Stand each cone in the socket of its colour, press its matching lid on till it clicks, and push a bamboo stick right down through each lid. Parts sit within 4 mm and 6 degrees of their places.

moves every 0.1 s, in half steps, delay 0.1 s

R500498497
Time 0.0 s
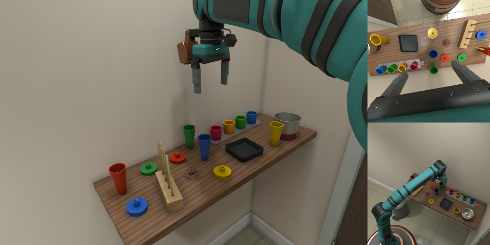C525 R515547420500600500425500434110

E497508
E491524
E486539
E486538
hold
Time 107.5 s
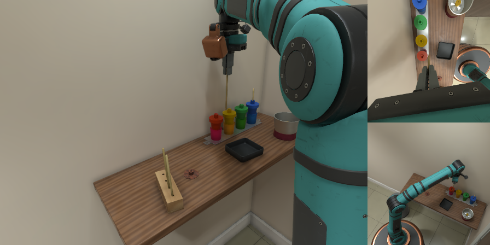C525 R535544452500600499574500433004

R587494603501526499500
R573506589501522499500
R558516567501518498500
R534520541
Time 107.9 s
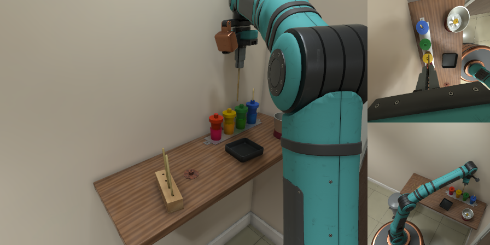C525 R550544472500600500562500422004

R520518520500506500500
R508514506
hold
R500500497
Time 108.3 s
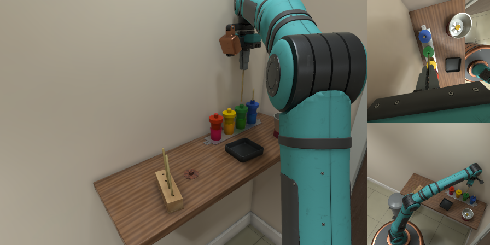C525 R554547476500600500560500420004

hold
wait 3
R499496494
hold
hold
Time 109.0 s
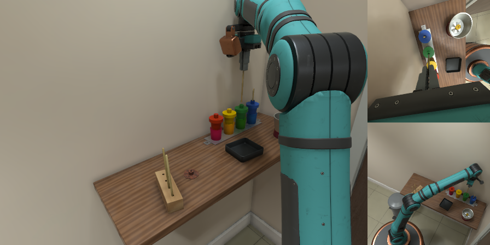C525 R554547476500600500560500420004

R498502496502500497500
R498510496
R498520496502500497500
R500530497
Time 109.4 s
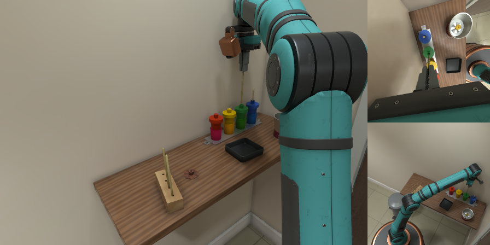C525 R553549475501600500560500420004

R501546498503500500500
R501562498
R500578497
R500592497
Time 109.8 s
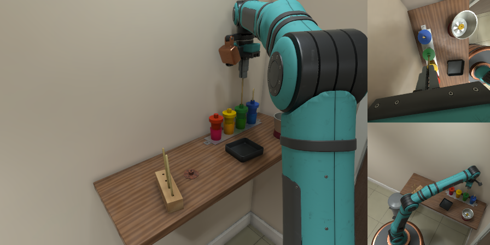C525 R553556476502600502559500420004

R500596497
R500590497
R500574497
R500558497
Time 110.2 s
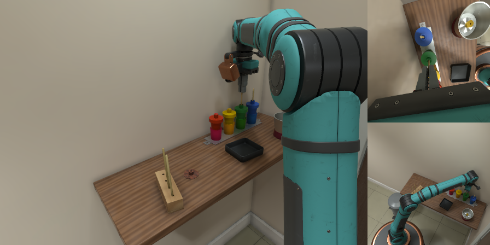C525 R553571476502600502559500420004

R501540496
R501526496
R500518497
hold
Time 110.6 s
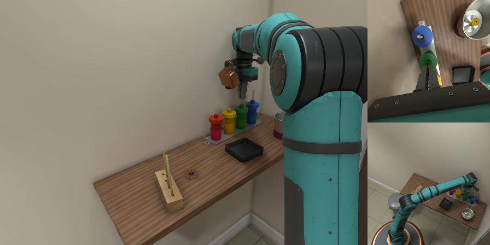C525 R553576475501600503559501420004

hold
hold
hold
R500506497498500499512
R500496497
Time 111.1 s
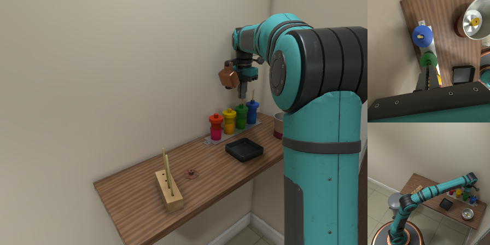C525 R553577476501600502560501420004

R500492497
hold
hold
hold
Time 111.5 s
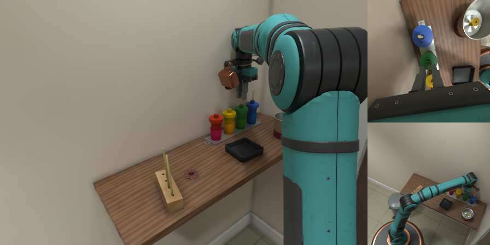C525 R553576476502600501560500420016

hold
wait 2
R500478497499500502500
R499460494498500503500
R494438488498498503500
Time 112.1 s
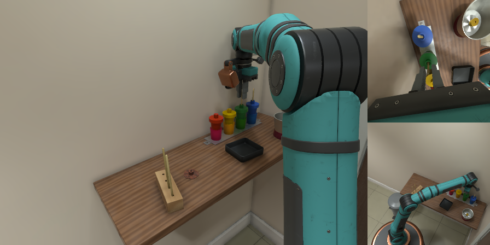C525 R553575476502600501560500420016

R485428476499496502503
R464434448500490503500
R442448421502484501500
R426466397500478500500
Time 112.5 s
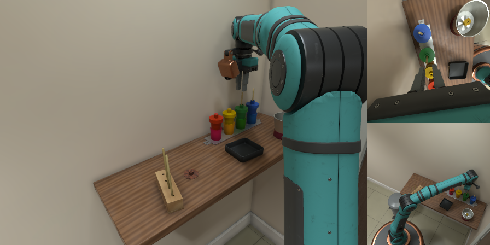C525 R551566473500600500561500421019

R417478386500474500500
R417488382500474500500
R416492382499474501500
R415494382500476500500
